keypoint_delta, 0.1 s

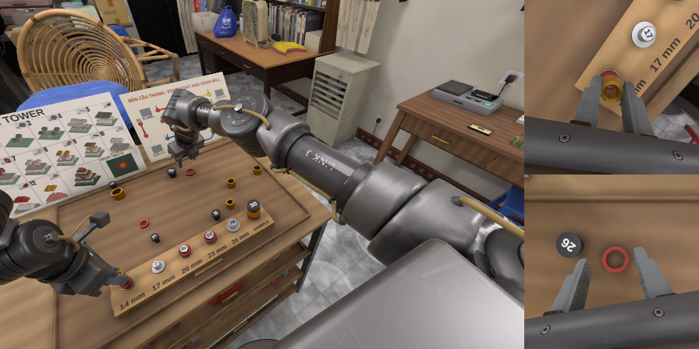R -278 519 592, -30 91 27, 67 0 74, 50. L -325 501 178, 12 98 18, 85 0 -53, 23. Base. Camera 593, 0 71 71, 100 0 0

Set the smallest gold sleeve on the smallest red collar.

R500520501 L500506500480501512519501488 B500500500
